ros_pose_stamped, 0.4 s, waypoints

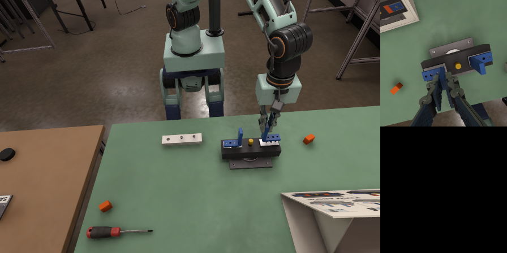R 499 254 165, 0 0 -100, -1 -100 0, 9. Base. Camera 925 68 705, -63 -8 -77, 0 99 -10
pose: {position: {x: 0.4985, y: 0.2538, z: 0.1647}, orientation: {x: 1.000, y: -0.005, z: 0.002, w: 0.001}}
gripper: {position: 0.0089}
base: {forward: 0.0000, left: 0.0000, turn_left: 0.000}

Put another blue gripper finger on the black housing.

pose: {position: {x: 0.4988, y: 0.2531, z: 0.1527}, orientation: {x: 1.000, y: 0.001, z: 0.002, w: 0.001}}
gripper: {position: 0.0001}
base: {forward: -0.0001, left: 0.0001, turn_left: 0.000}
